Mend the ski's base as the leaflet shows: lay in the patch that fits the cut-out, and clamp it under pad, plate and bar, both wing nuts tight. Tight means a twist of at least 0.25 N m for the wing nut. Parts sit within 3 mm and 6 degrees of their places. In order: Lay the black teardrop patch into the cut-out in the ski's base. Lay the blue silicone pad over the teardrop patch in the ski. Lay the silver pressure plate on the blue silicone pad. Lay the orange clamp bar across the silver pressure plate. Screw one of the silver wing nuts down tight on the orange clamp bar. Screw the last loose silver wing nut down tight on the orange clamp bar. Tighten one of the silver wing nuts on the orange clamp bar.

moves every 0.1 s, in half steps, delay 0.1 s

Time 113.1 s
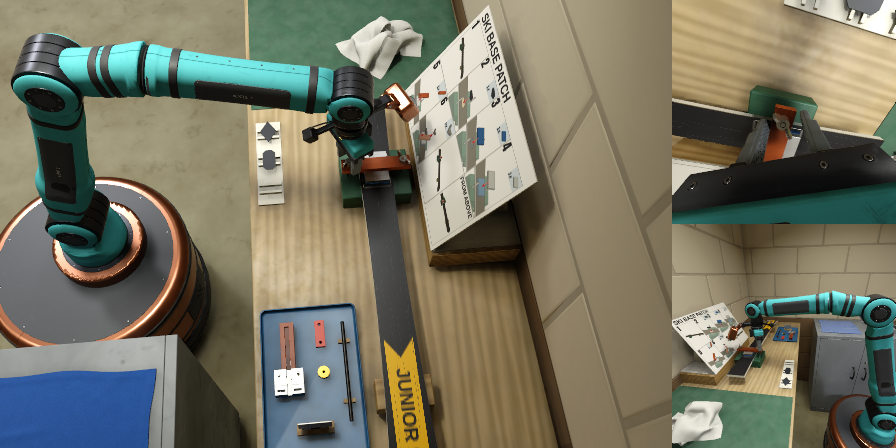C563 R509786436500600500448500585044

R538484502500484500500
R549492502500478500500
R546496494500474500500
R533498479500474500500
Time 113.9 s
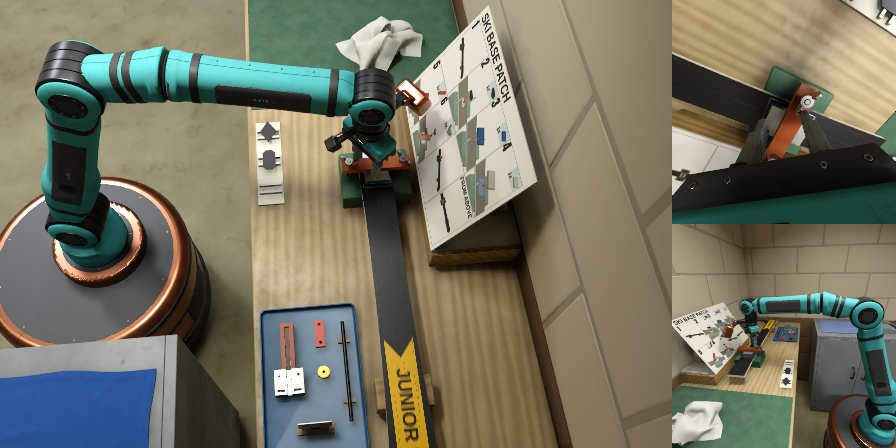C563 R518784431500600500430499572045

R457496472498474500500
R453496490498472500500
R455496511500472500500
R466496532500474500500
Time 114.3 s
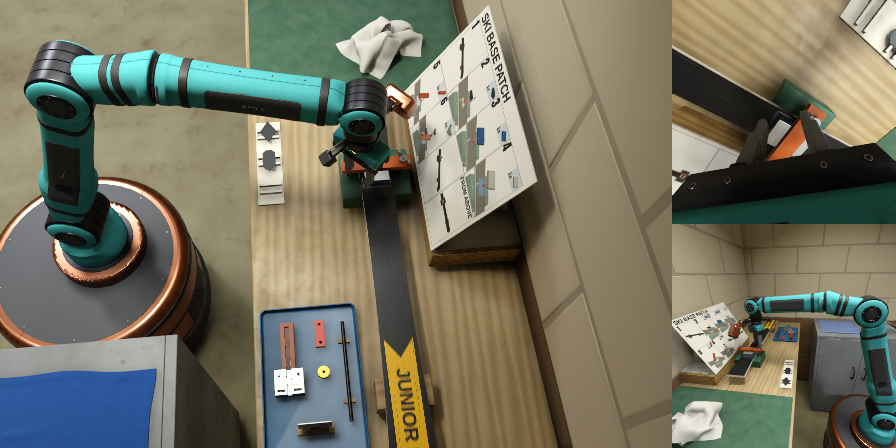C563 R512784427500600500421500561044

R480498545500474500500
R498498557500474500500
R514498558500472500500
R529498553500474500500
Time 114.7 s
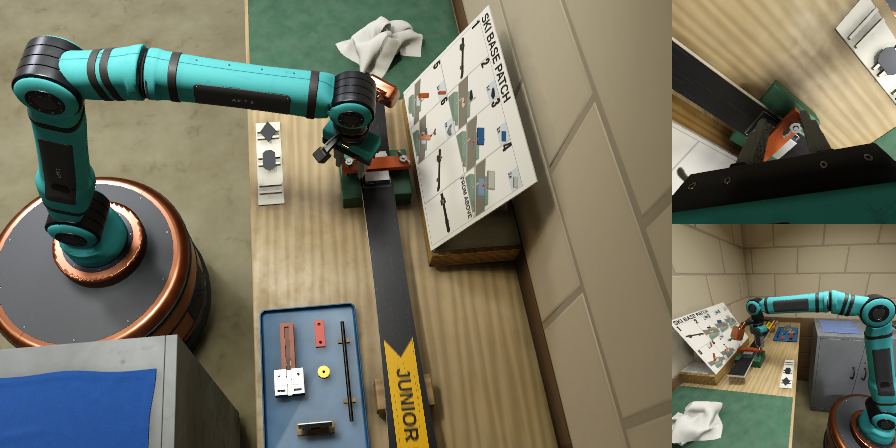C563 R510784433500600500413501549044

R540498542500474500500
R544498522500474500500
R543498501502474500500
R533498481502474500500
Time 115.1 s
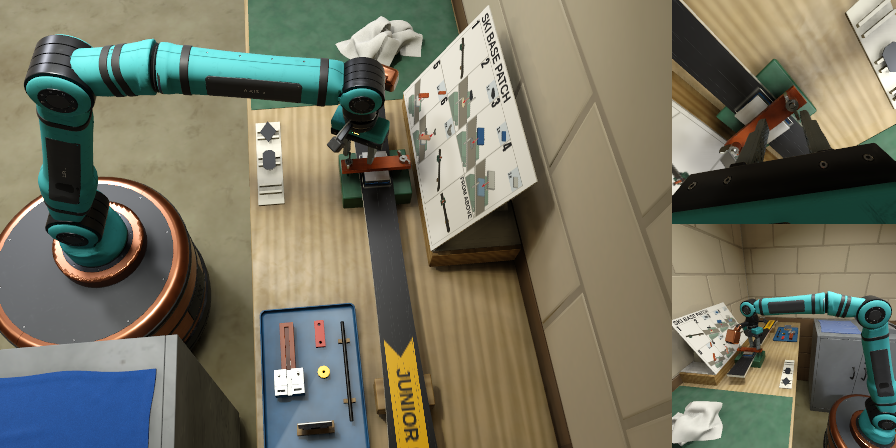C563 R516784439500600499407500536045

R522496466500474500500
R506498454500474500500
R490496451500474500500
R475496456500474500500
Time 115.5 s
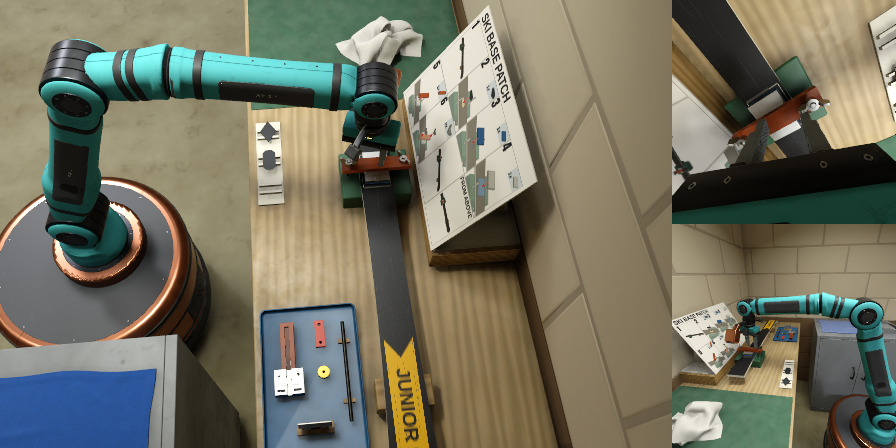C563 R520784435500600500402500522045

R464496468500472500500
R457496489500472498500
R457498509500474500500
R461498530498474500500
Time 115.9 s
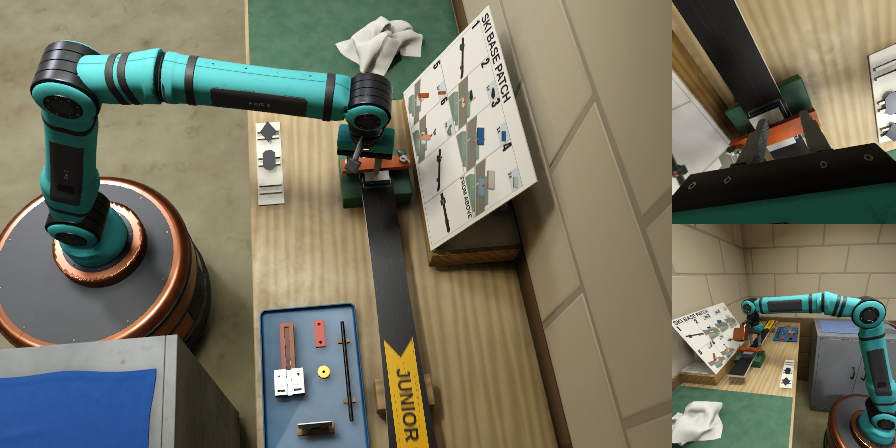C563 R515784430500600501400500507044

R469498548498474500500
R483496560500474500500
R496498565500474500500
R514496558502474500500
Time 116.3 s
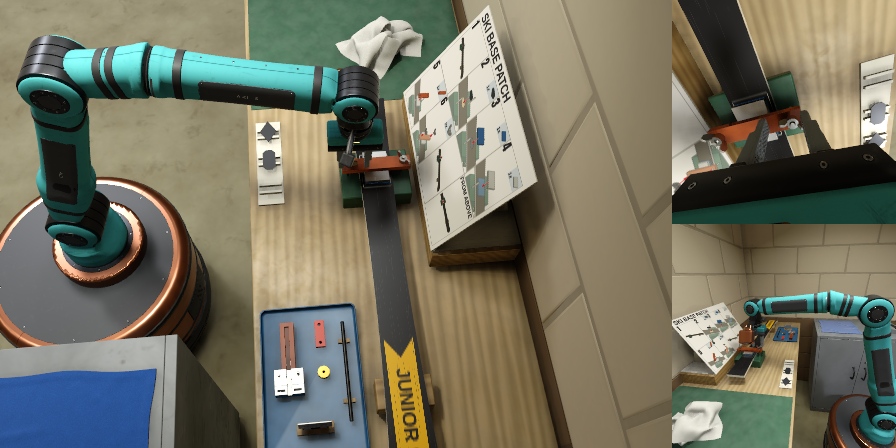C563 R511784436500600500400500493044

R525498544500474500500
R534498522500474500500
R538498502500474500500
R537498481502474500500
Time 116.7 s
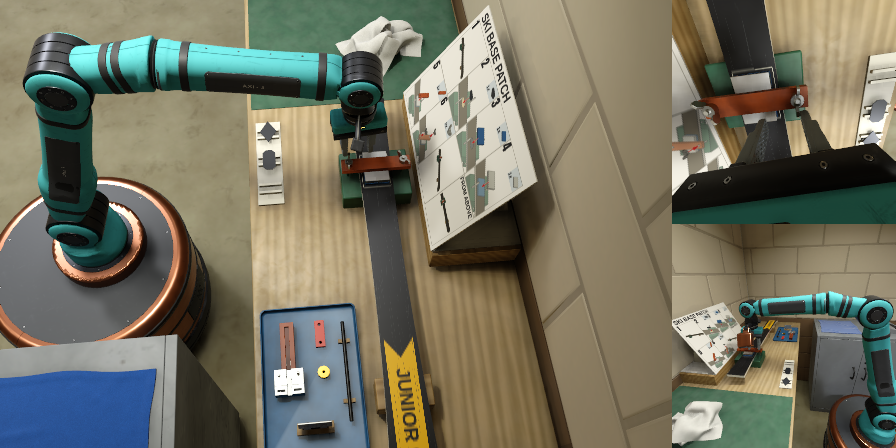C563 R516784443500600500403500477045

R530498466502474500500
R516498454500474500500
R500498451500474500500
R485498458498472500500
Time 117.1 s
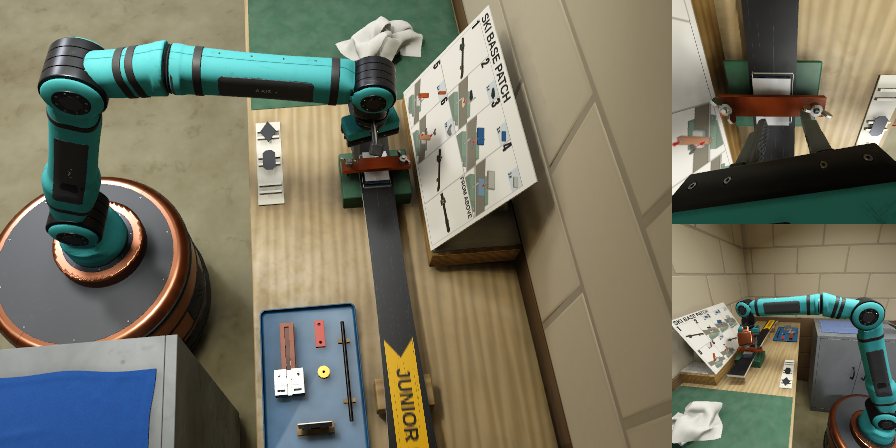C563 R519784439500600500406500465044

R468496468498472500500
R455496488498472500500
R449496507500474500500
R449496528500474500500
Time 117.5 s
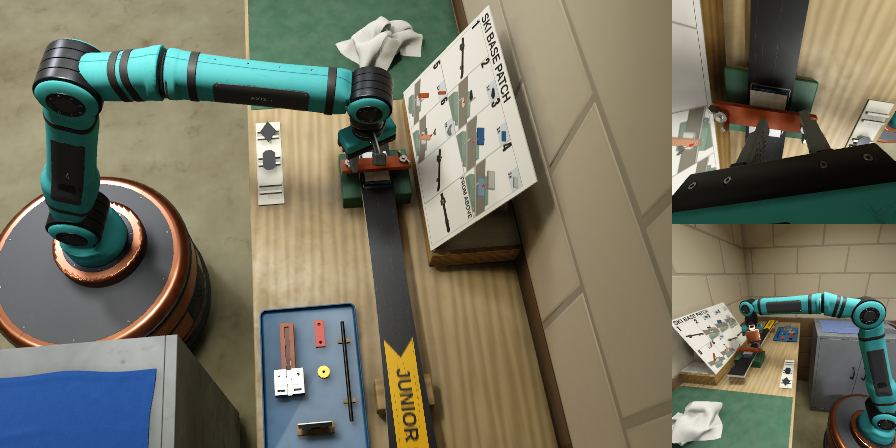C563 R515784434500600500413500450044

R454496543500474500500
R466498554500474500500
R481498557500474500500
R501498551500474500500
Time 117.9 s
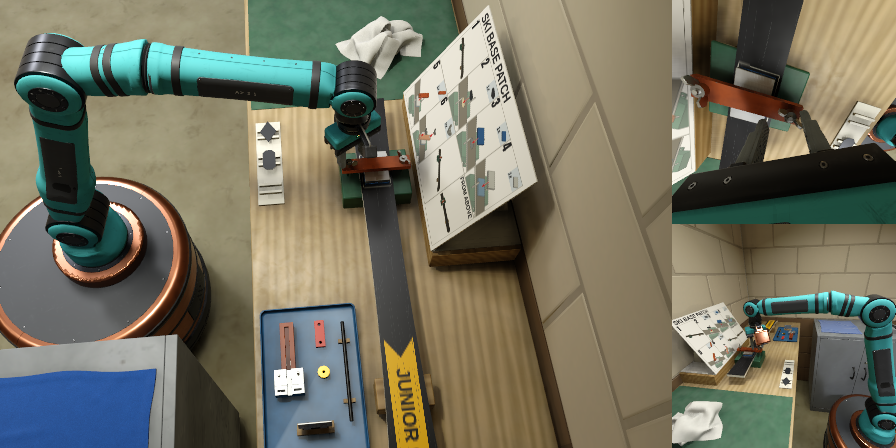C563 R509784441500600500421500438045

R518498541500474500500
R532498523500474500500
R540498507502474500500
R542498487502474500500
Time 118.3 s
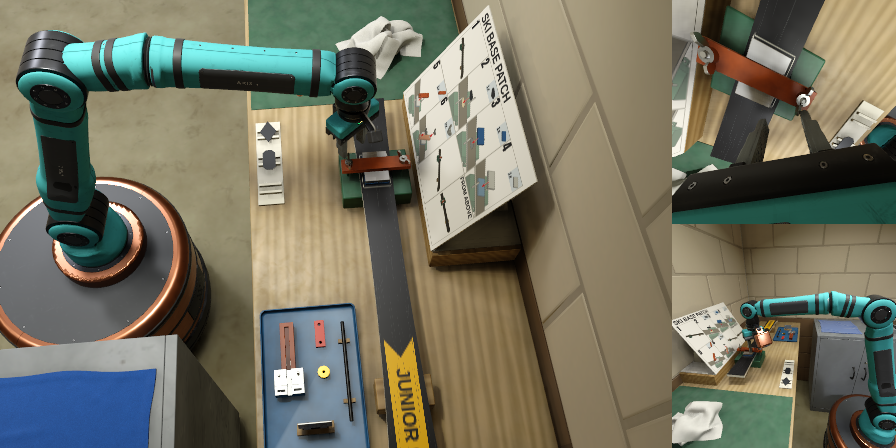C563 R512784446500600500430500429045

R537498471500474500500
R525498460500474500500
R509498457500474500500
R486496460500474500500
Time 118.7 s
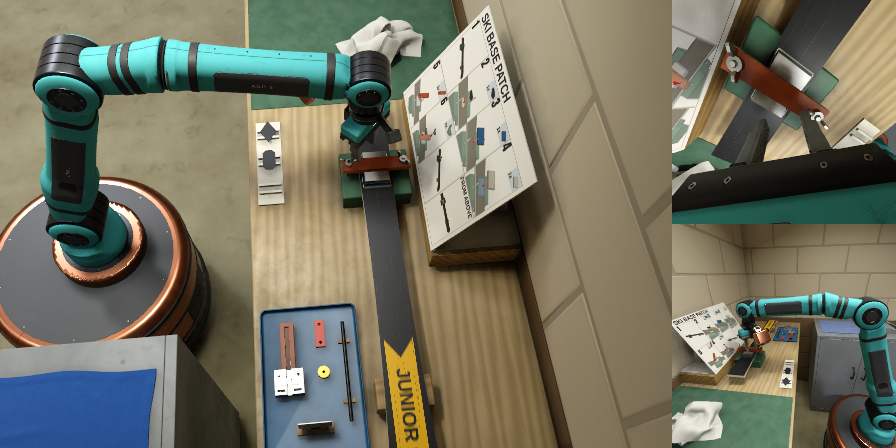C563 R518784442500600500441500420044

R468496468500472500500
R452496483498472498500
R441496497498472500500
R439496515498474500500
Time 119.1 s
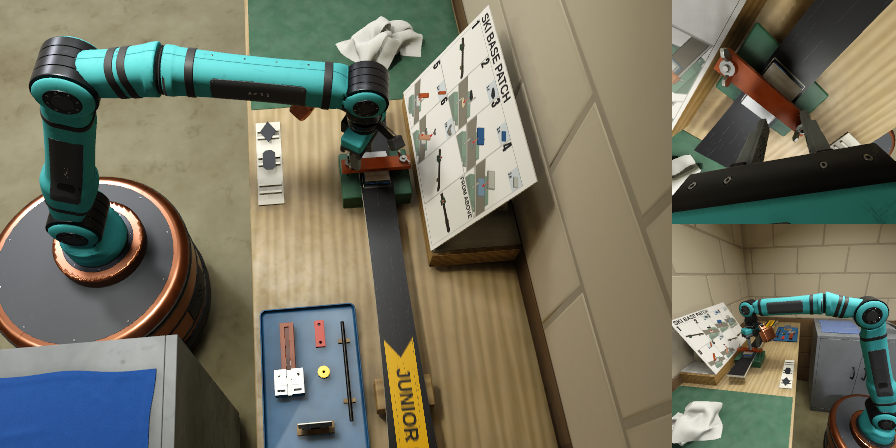C563 R514784438500600501453500412044

R447498525500476500500
R472496506500482500500
R498498481
R510498472
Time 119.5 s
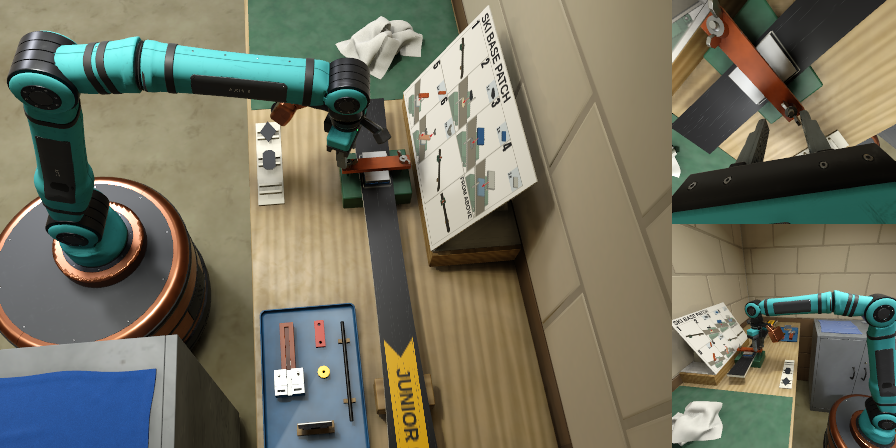C563 R507784439501600500465500406044

R509498477
hold
hold
hold
